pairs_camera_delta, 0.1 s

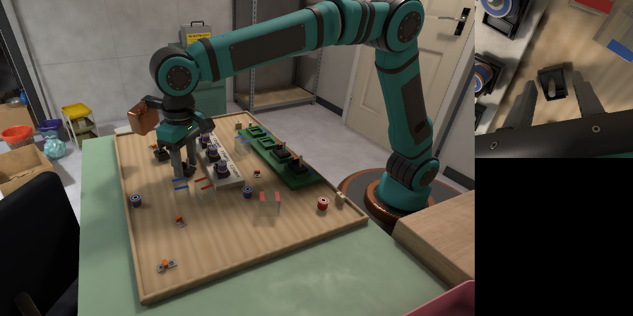R -123 19 696, 1 84 54, -45 48 -75, 45. Camera 1263, 0 -84 -54

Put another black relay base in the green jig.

position x=+0 y=+0 z=+0 rotation rx=+0.0 ry=-0.2 rz=+0.4 grip=-20
